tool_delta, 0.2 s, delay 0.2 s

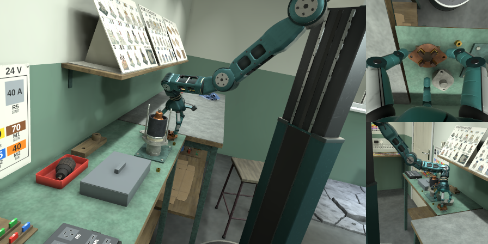R 17 405 1141, 0 100 2, -62 1 -78, 91, tips 0 -53 153, 47 27 153, -47 27 153. Base. Camera 462, 6 31 95, 98 -18 0

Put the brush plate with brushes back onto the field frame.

R503498503499501504501t500500500i500500500m500500500 B500500500
